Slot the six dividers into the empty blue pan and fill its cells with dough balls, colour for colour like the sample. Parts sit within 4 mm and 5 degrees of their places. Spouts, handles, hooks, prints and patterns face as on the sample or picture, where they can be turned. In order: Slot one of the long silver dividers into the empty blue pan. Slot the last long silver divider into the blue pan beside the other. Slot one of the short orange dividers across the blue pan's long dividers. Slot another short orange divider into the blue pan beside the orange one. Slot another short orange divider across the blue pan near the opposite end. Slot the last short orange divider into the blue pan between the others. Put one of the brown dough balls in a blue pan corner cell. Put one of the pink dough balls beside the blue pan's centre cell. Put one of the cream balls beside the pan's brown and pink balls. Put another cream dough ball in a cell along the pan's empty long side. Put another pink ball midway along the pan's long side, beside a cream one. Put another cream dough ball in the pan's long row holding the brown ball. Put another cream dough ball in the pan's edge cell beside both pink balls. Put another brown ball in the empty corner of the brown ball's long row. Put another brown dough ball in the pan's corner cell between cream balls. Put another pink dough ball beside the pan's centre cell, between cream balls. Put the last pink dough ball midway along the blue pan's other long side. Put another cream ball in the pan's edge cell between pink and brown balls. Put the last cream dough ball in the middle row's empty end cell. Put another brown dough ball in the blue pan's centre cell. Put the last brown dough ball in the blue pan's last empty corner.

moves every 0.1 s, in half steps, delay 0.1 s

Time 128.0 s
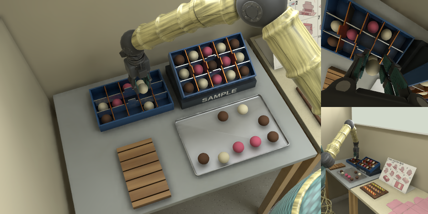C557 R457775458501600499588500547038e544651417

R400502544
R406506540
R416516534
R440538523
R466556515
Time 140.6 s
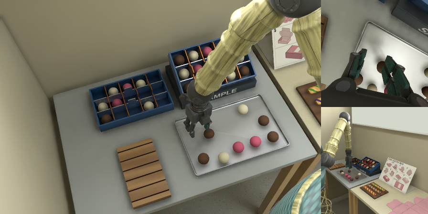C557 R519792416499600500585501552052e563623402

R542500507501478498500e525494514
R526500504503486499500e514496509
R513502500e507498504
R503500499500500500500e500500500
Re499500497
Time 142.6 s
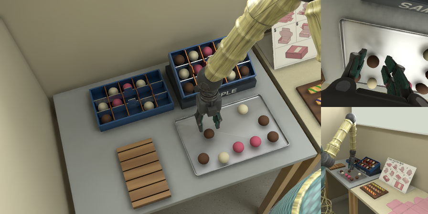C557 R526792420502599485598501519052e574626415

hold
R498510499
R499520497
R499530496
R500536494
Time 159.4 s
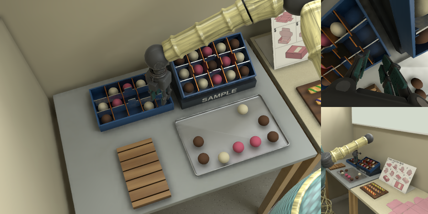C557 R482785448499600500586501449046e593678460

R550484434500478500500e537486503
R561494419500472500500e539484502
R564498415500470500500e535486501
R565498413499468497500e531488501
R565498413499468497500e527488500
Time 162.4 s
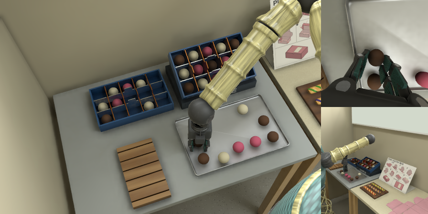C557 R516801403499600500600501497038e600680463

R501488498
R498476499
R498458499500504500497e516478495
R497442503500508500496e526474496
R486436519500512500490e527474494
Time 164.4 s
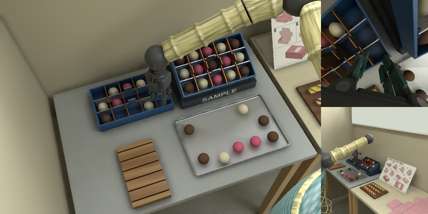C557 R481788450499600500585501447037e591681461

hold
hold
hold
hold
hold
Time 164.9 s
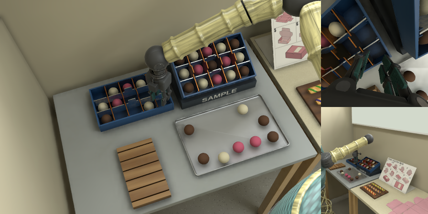C557 R481788450499600500585501447037e591681461

hold
hold
R498490499
R495480494500500500515
R485474481
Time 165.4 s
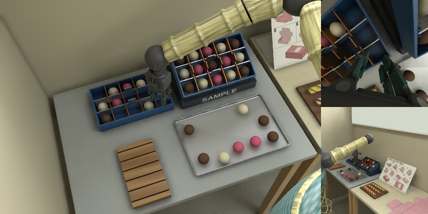C557 R480786449499600500585501447038e591680460

R470476463e472490489
R452484445e451494483
R442492431e434494475
R438496424e429494472
R438498424500500500500e428498469
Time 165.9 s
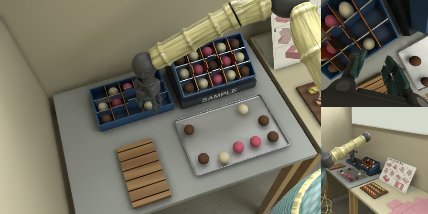C557 R467782434499600500585501447052e577677455

R441506427e430506470
R444514432e434508469
R457526451e446514477
R474536469e462518486
R490534486e480518496
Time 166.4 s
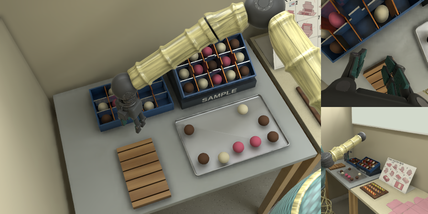C557 R454788418500600500585500447052e561680448

R499526497
R502512501
hold
R500498500
hold
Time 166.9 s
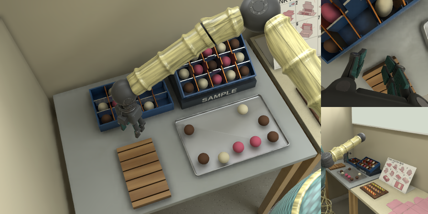C557 R454791418499600500585501447052e559682448

hold
R500500500
hold
R502500501
hold
R500500500
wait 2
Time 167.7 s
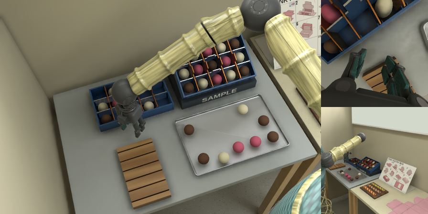C557 R454791418499600500585501447052e560682448

R511500499
R523500499
R544500499
R563500499e548486521
R580500498e561484525
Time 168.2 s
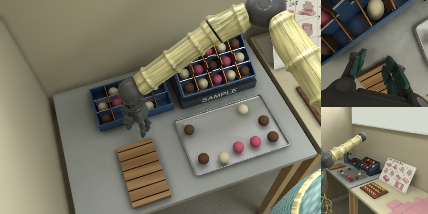C557 R464791418499600500585501447052e567679451

R593502498e569482526
R597502497e574482525
R597502497e574484523
R597502497e577488522
R595504496e574490519
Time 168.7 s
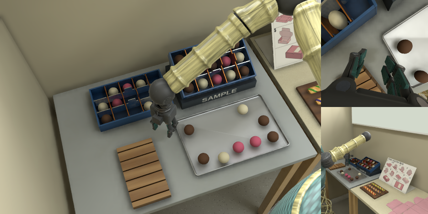C557 R490792417498600500585501447052e587674458

R584502499e567490515
R570502499e555492511
R547500498e538496506
R530500499e524500503
R513500500
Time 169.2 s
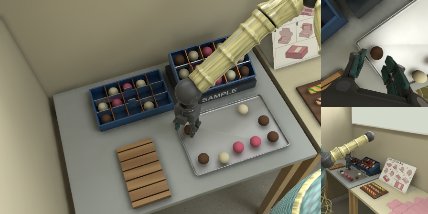C557 R506793417498600500585501447052e600673460

hold
hold
hold
hold
R508500500
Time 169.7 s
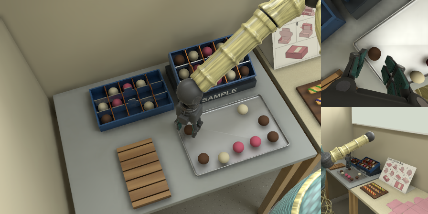C557 R507793417499600500585501447052e602673460

R520498502
R540496506
R555496511e556498507
R563496511e567502508
R562494511e567504506
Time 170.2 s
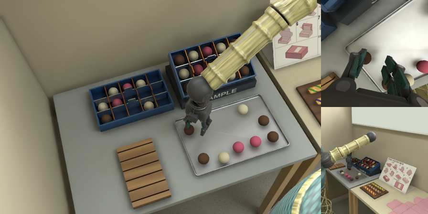C557 R517792419499600500585501447052e610672461

R546496508e553506506
R526498504e527502502
hold
hold
R500500500
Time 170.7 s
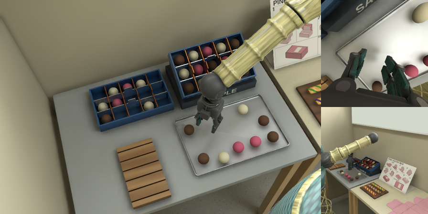C557 R526791420499600500585501447052e622673462

hold
R499500497
R486500491
R471498485
R446498473e433494492
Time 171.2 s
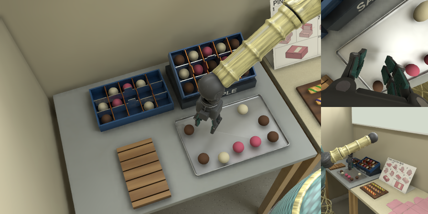C557 R523791419499600500585501447052e618672462

R423500459e407496488
R412502454e395494482
R415498457e405498481
R439498466e433502485
R466500481e461502490
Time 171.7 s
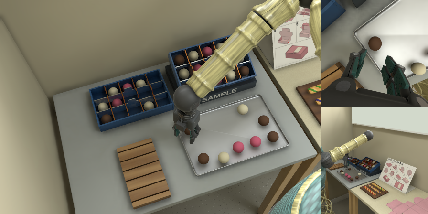C557 R502791408500600500585500447052e593671457

R483500493
hold
hold
hold
R510498507500496500500
R520500517500492500500
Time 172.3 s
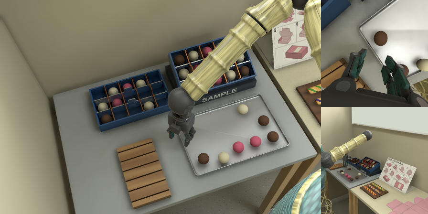C557 R500791407499600500585501448052e592671457

R536500532500482500500e550508516
R550498547500472500500e573514523
R556498555500468500500e581514521
R556500555500464500500e583514517
R555500551500464500500e580514512
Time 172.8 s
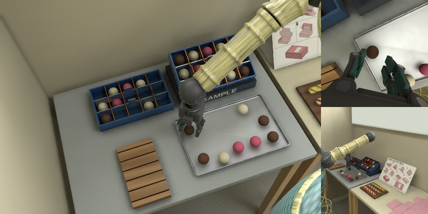C557 R511791418499600500594501465052e606673461

R553500550503464499500e578516512
R553500550503464499500e575518509
R552500550501464498500e575516507
R553500550501464498500e577516503
R555500553500464500500e580520500
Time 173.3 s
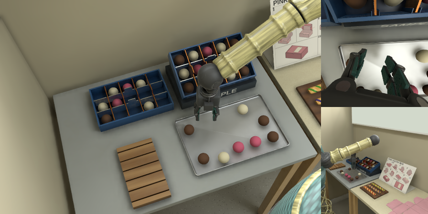C557 R528791433499600500600501504052e633679464

R555500553500466500500e580520498
R553500550503470499500e575518496
R539500537503480499500e554516496
R523498520501488498500
R510498507
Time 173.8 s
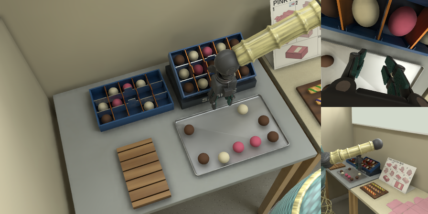C557 R541791446499600500595501530052e651684463

R501500503
R498500499
hold
hold
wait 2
R499498497
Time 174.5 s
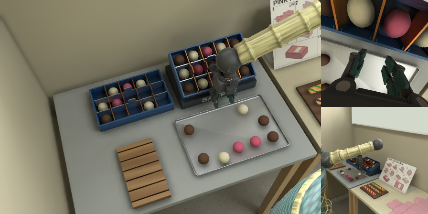C557 R542791447499600500595501531052e651684463

hold
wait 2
R490500493500496500500
R479500485500488500500
R465500477500480500500
R453500469500472500500e443490507
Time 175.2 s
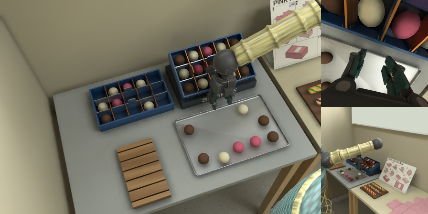C557 R539791445499600500593501537052e648683464

R448502465500468500500e439494508
R450502465502466501500
R454502467501464503500
R454500467499464502500
R456500467500466500500e445500502
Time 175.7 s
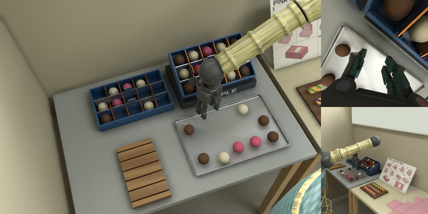C557 R524792434499600500574501567052e627679465

R455500469500466500500
R455502469500466500500
R452500466500466500500
R451502464500466500500e442502497
R450502465499468502500e447506496
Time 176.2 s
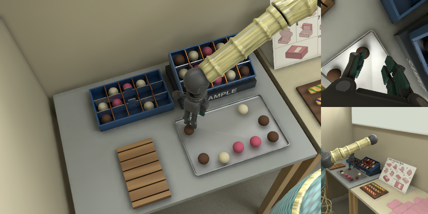C557 R512792426500600500551500586052e614679464

R462500473499478502500e458504495
R476500482500486500500
R488498490
hold
R500500500
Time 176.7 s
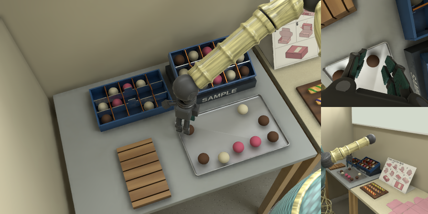C557 R505792421500600500537500593052e603679463

hold
hold
hold
R498514499
R498530499
R498536499
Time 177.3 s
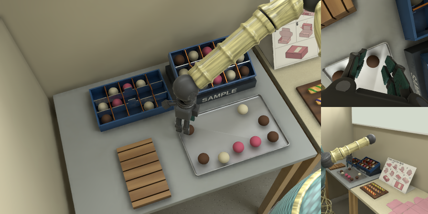C557 R505794421499600500537500593052e603680463

R498534499e490522505
R498524499
R500514500
hold
hold
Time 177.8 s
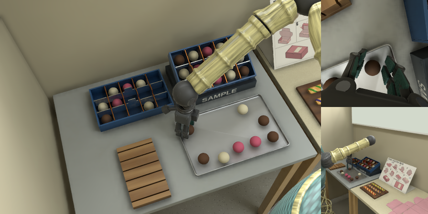C557 R504801421499600500537500593052e600684464

R501502498500500500486
hold
hold
hold
hold
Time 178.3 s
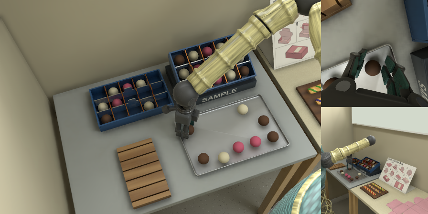C557 R504801421499600500537501593051e600684464

hold
R501502503
R501490503
R501474503
R500448500e516474495
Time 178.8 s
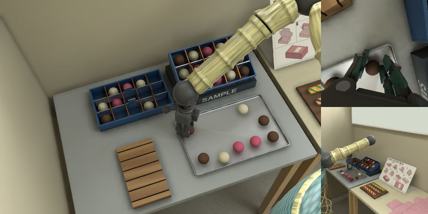C557 R504800421499600499537501593039e601683464

R498426499500500500497e523468493
R488412511500500500496e524464491
R477412526500500500509e519468491
R459434550e500484494
R444462571501500498500e480498496
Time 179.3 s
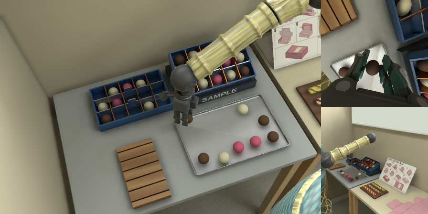C557 R502780424498600500537501593038e607675462

R434484582e467510498
R433498586e460518500
R436506583e458520499
R444516573e460524500
R459538550e466530502
